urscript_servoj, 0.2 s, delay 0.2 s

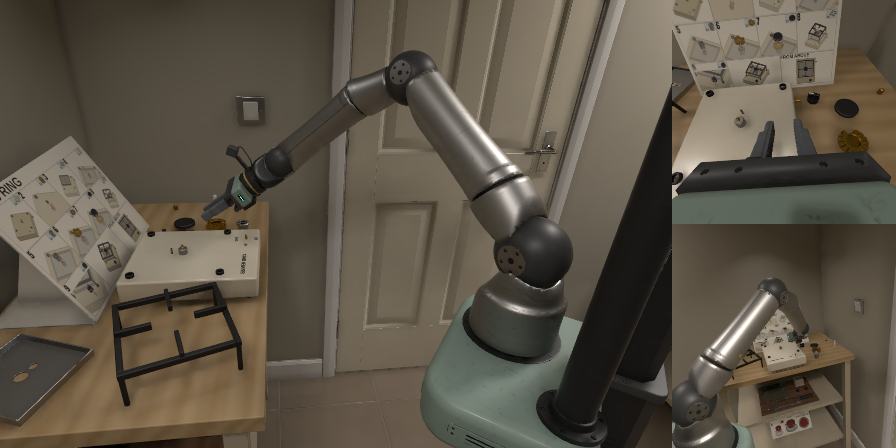R joints 27 49 25 89 72 23 64, 759 2 120, 66 48 -58, 60 -80 1, 27. Torso joints 550. Base. Camera 25 686 582, 43 -78 -45, -87 -50 4
servoj([0.4690, 0.8502, 0.4292, 1.5508, 1.2539, 0.4094, 1.1217])
rq_move(192)
set_torso([0.550])
set_base([0.000, 0.000, 0.0000])

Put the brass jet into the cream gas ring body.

servoj([0.4553, 0.7330, 0.4693, 1.7592, 1.2211, 0.4409, 1.0669])
set_base([0.000, 0.000, 0.0001])
